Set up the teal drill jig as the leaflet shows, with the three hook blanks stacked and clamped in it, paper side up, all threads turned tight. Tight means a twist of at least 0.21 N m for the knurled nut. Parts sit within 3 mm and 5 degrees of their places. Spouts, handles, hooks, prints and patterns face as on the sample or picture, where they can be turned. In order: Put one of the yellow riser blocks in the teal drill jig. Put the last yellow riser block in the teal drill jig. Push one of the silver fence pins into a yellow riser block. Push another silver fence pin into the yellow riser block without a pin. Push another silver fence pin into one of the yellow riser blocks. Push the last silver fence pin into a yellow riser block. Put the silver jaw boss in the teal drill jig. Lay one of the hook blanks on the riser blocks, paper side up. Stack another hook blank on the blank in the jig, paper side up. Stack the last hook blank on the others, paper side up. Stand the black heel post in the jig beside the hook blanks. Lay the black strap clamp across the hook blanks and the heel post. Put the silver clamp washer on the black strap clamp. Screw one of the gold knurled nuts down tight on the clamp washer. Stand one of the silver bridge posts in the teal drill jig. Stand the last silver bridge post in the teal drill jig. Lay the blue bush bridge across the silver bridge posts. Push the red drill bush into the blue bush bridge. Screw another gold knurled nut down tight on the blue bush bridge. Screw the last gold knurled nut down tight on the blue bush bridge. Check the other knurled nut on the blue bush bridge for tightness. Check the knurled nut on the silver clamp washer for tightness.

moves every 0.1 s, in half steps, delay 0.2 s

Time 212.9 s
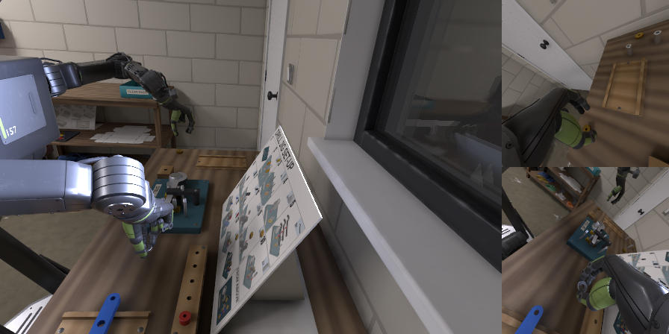C525 R449595366500600500495500600017t515532624i524564625m507564625r491540559l479540554e390535308 L434589515500600500432500426040t515481624i523425625m506425625r490459565l478461560e365536553

R502476601r500501499
R505478602
R507484601
R505492602
R504500600
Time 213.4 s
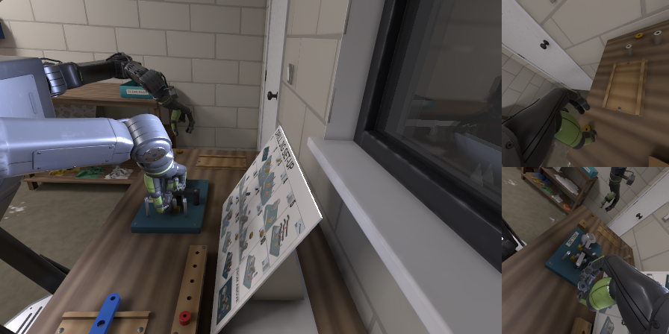C525 R450589390500600500494500600017t515532624i524563625m507564625r490542558l478541553e399532318 L434589515500600500432500426040t515481624i523425625m506425625r490459565l478461560e365536553

R504506598502500499500
R503512590
R500516576
R500518551
R500516530
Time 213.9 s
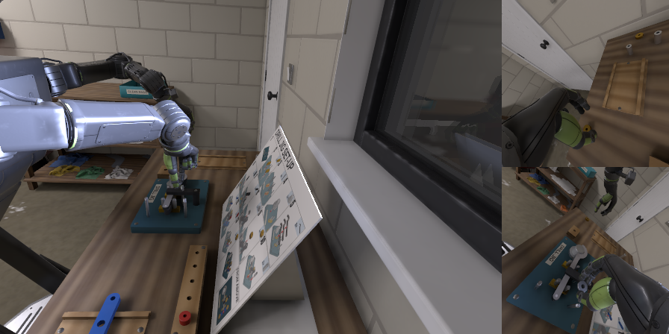C525 R452590418500600500494500600017t515532624i524563625m507564625r490542557l478541552e411531335 L434589515500600500432500426040t515481624i523425625m506425625r490459565l478461560e365536554

R498512511
R499506503
R499502498
hold
hold
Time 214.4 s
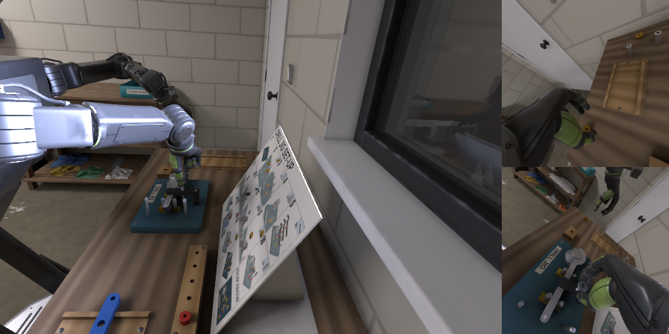C525 R453594426500600500494500600017t515532624i524563625m507564625r490542557l478541552e414532342 L434589515500600500432500426040t515481624i523425625m506425625r490459565l478461560e365536554

hold
R497498497
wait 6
R499498496
R498498494
hold
hold
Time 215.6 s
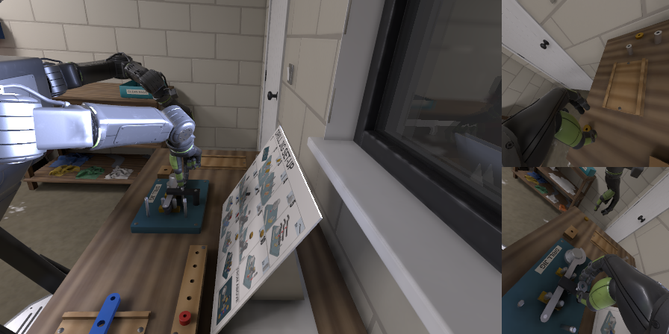C525 R453594426500600500494500600017t515532624i524563625m507564625r490542557l478541552e414533341 L434589515500600500432500426040t515481624i523425625m506425625r490459565l478461560e365536554

R497498499
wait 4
R497498499502500499500
R499500498504500499500
R499504496506500500500
R499506496506500500500
R499504498
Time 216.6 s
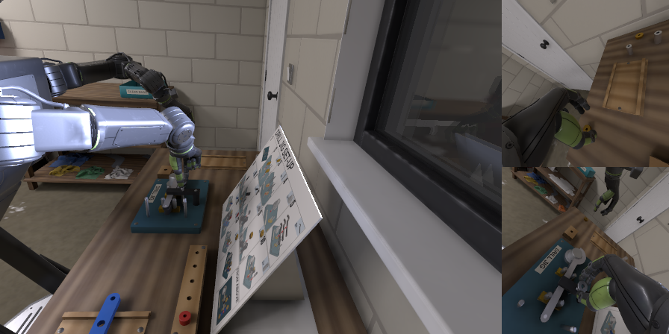C525 R453595426501600503494497600017t515532624i524563625m507564625r490542557l478541552e414534340 L434589515500600500432500426040t515481624i523425625m506425625r490459565l478461560e365536554

R497504499
R497504499
R497506499
R497504499
R497504497
